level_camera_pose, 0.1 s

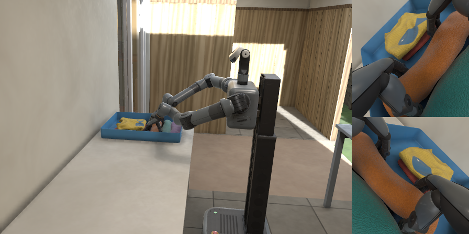R -117 772 2210, 11 99 -1, -98 11 -18, 60, tips 17 9 124, 27 85 124, 6 85 124, -16 86 122. L -129 776 2040, 13 99 -2, 93 -12 -36, 61, tips 17 -6 123, 27 -84 125, 6 -84 125, -16 -84 121. Base. Camera 1605, 1 30 95, 100 -3 0
R471693802511599499402511482060t500500500i500500500m500500500r500500500 L468694760513599498593488464061t500500500i500500500m500500500r500500500 B500500500

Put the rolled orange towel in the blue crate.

R471692802511599499402511482072t500490500i501506500m500506500r499506499 L468693760513599498593488464072t500506500i501493500m500492500r499492500
